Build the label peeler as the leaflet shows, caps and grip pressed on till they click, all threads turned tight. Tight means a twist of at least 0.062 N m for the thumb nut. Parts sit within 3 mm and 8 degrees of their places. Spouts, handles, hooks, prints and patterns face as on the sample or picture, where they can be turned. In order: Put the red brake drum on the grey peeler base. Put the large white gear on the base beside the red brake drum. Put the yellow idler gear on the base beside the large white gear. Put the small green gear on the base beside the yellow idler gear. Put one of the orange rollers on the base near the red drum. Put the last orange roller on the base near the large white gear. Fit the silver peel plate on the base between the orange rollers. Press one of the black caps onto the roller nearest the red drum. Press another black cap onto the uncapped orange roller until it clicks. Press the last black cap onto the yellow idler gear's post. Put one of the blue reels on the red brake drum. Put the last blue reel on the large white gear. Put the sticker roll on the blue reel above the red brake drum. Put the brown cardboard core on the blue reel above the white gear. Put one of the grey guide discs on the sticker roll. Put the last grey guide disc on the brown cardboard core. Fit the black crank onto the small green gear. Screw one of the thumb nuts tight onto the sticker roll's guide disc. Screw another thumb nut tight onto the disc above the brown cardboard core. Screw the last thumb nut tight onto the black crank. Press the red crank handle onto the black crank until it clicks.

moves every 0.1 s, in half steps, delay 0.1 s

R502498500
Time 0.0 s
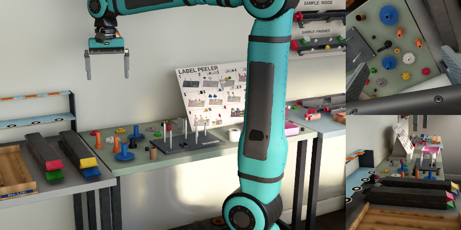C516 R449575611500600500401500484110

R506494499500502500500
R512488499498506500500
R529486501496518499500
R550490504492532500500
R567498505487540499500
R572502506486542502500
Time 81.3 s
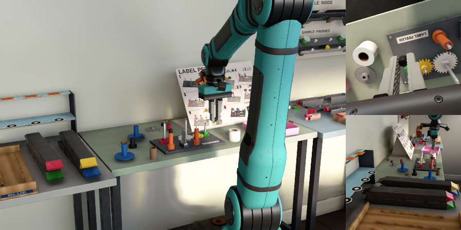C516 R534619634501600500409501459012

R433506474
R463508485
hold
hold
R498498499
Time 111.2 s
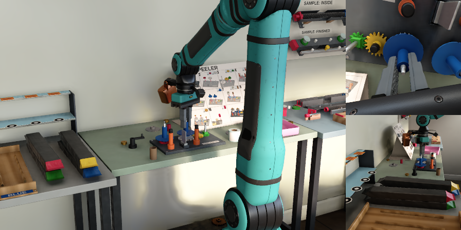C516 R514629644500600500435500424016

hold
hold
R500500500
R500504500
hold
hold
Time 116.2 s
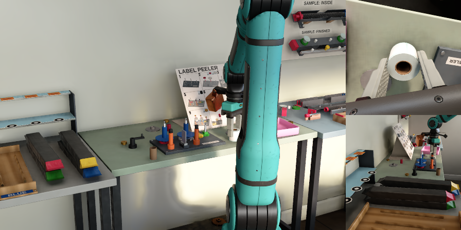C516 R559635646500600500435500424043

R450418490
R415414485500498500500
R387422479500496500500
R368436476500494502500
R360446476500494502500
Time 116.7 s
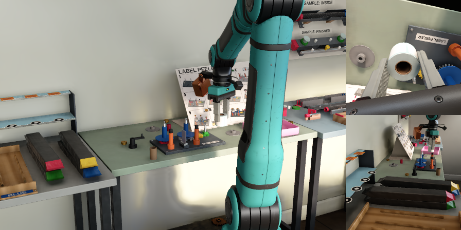C516 R544620643501600500436501423043

R357452475500494502500
R357456475
R355460473499494502500
R357466475
R370482476499494502500
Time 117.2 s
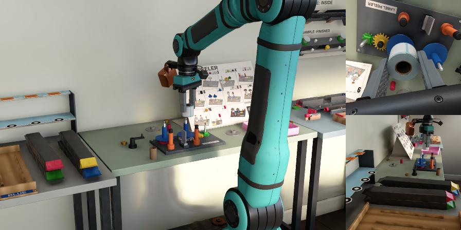C516 R509609637501600500440501420043

R392502480
R431520487
R465528492
R491520496
R500510498
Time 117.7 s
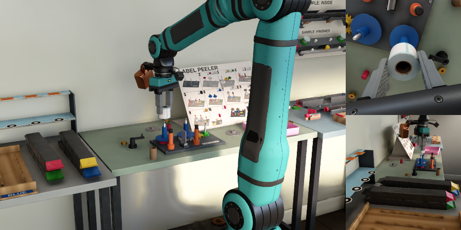C516 R494612635500600500441500419043

hold
hold
hold
R501506498500502500500
R501512498500504500500
R501520498
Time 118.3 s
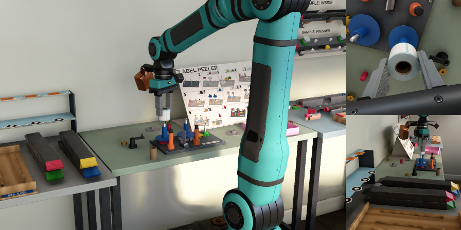C516 R494614635500600500440500420043

R502524500
R502532500
R500540500
R500552498
R501562498
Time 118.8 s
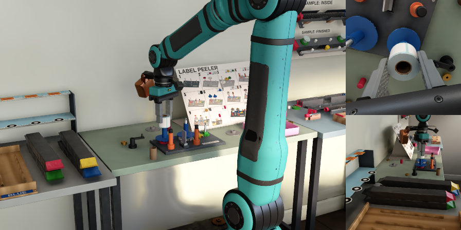C516 R494620635500600500439500420043

R501558498
R502540500
R500520500
hold
hold
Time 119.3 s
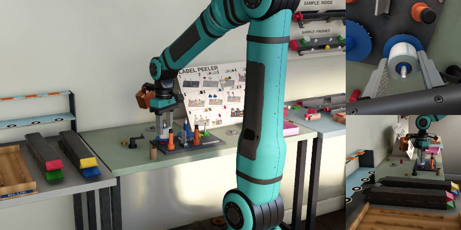C516 R495630635500600500439500420043

hold
R501498498
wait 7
R502498500500500500510
hold
hold
hold
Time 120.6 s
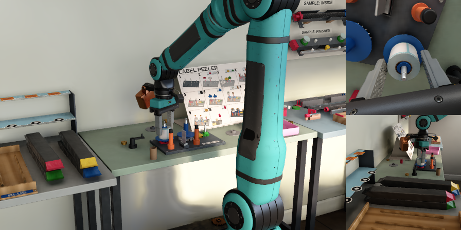C516 R495630635500600500439500420053

R500494498
R500482498
R500464498
R498432492
R494412477500504500500
R484420438500508500500
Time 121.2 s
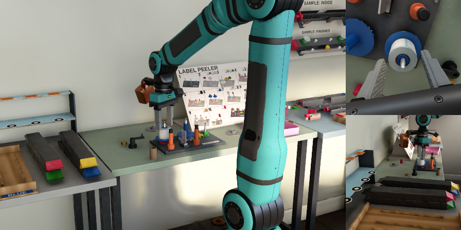C516 R494623634500600500439500421053

R475450403500512500500
R469496378500514500500
R468528374500516500500
R471546386500514500500
R476548405500512500500
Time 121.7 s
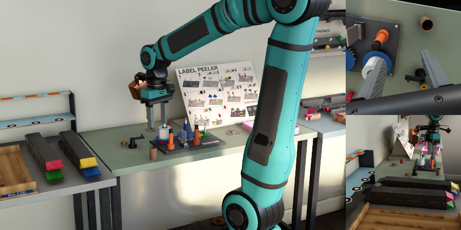C516 R488619610501600501431501428053

R485538434498508500500
R491530459
R497516480499502502500
hold
hold
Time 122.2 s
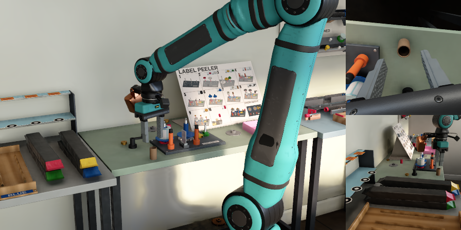C516 R486625601500600500428500430053

hold
R500500500500500500484
R500510500
R500524498
R501544498
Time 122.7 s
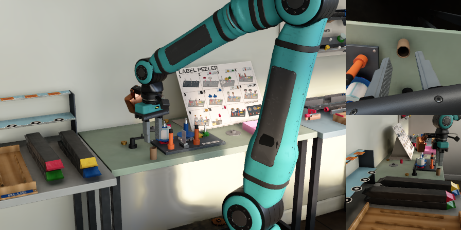C516 R485626601500600500428500430037

R501556498
R502550500
R500536500
R500518498
hold
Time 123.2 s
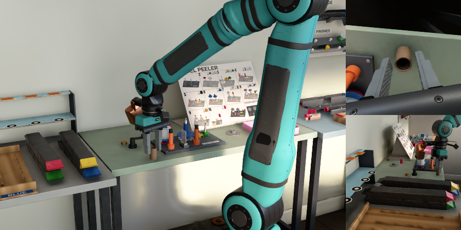C516 R485637601500600500428500430037

hold
hold
R502498500500500500482
hold
hold
hold
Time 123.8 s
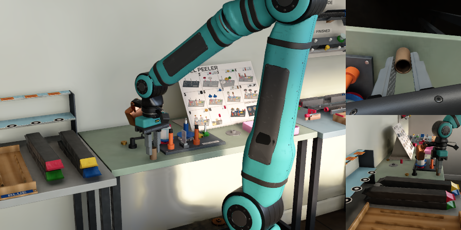C516 R486637601500600500428500430023

hold
R500498498500500500496
R500496498
R500484500
R502464501
R506430507500502500500
R513402517500504500500
R532392545500508500500
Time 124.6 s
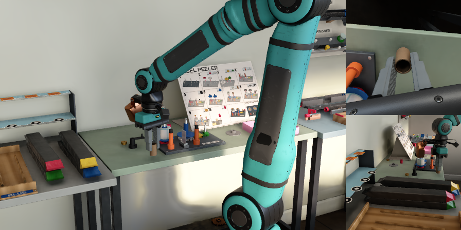C516 R486632601500600500428500430022

R552400575500514500500
R570428602500518500500
R580454618501520498500
R584474625501522498500
R586484625501522498500
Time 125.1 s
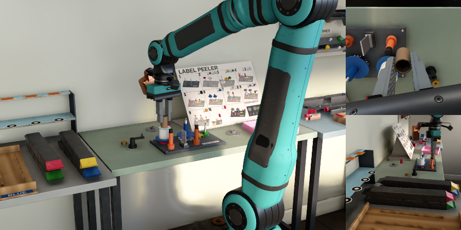C516 R496613618499600499422499438022

R579490614501520498500
R569496600501516498500
R549504572501512498500
R530510546502508500500
R515510519
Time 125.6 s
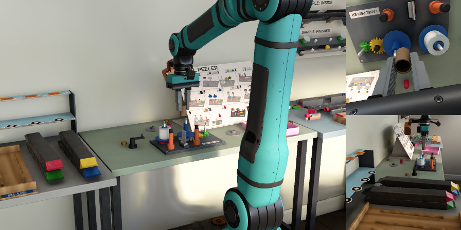C516 R512611642500600499414499450022

hold
R502500500
hold
hold
R500506500
R500514500
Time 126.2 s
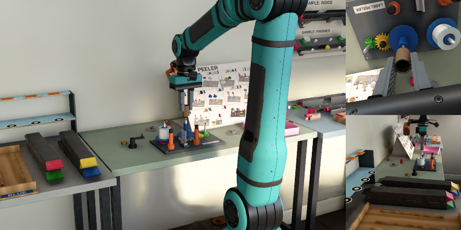C516 R514612644500600500413500451022

R500520500
R500524498
R500532498
R501542498
R502556500
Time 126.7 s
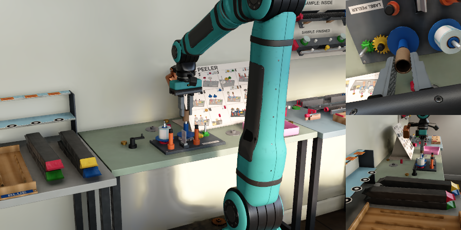C516 R514619644500600500413500451022

R501564498
R500556500
R500542498
R501522498
R501508498
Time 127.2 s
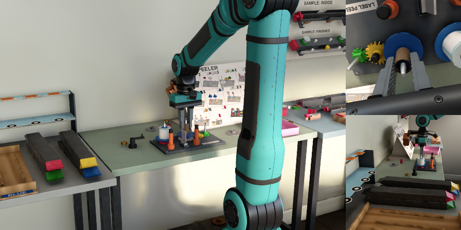C516 R514630644500600500413500451022

hold
hold
R502500500500500500510
hold
hold
R500498498
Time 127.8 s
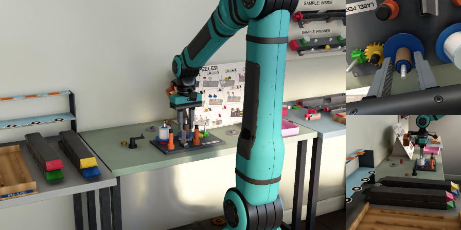C516 R514630645500600500413500451032

R500490498
R500476498
R502450500
R504420501
R520400507500504500500
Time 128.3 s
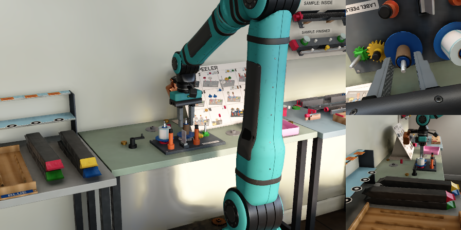C516 R514625645500600500413500451032

R546398519500510500500
R579428533500518500500
R602478544500522500500
R616526551500524498500
R619554552500524498500
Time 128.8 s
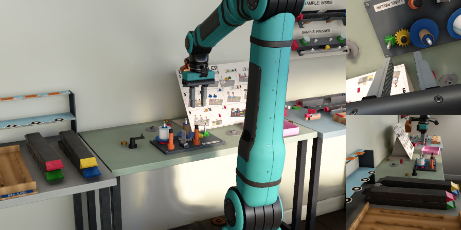C516 R530612652499600500407499462032

R618566550501524498500
R616570549501524498500
R608568544501522498500
R595562540501520498500
R572552531501516498500
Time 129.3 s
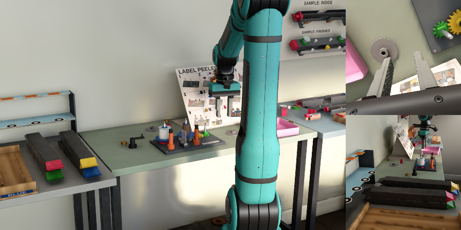C516 R552625662500600500402500478032

R546538519
R525524510500506500500
R509512502500502500500
hold
hold
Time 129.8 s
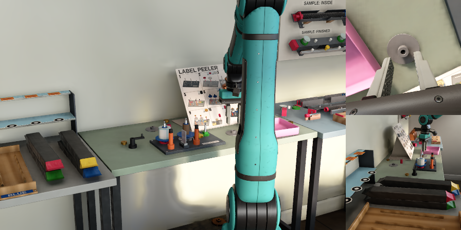C516 R561632665500600500401500484032

hold
R502508500
R502518500
R502532500
R500540498
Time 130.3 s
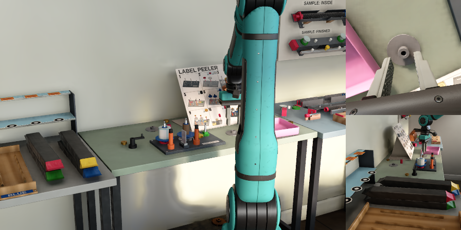C516 R561635666500600500401500484032

R500538498
R500528498
R500514498
hold
hold
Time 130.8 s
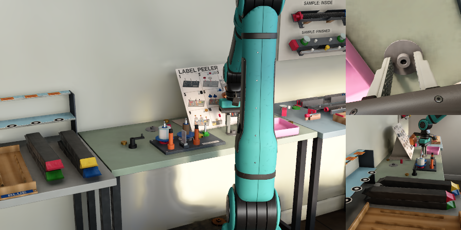C516 R561641666500600500401500484032

hold
R500498500500500500468
hold
hold
R500498498
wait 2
R500496498
R500484498
